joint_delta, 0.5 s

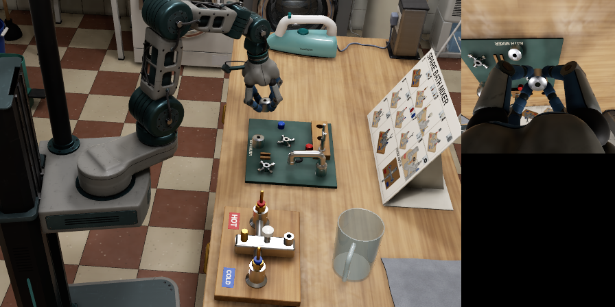R joints -30 1 2 117 6 51 -10, 527 236 127, 18 3 -98, 81 56 17, 31, tips 0 -25 157, 24 0 157, 0 26 157, -26 0 157. Torso joints 579. Base. Camera 187 -1316 1221, 12 77 -63, 99 -13 3

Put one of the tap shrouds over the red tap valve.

R599542159735486421370485t500515493i477500488m500477489r522500489 B500500500
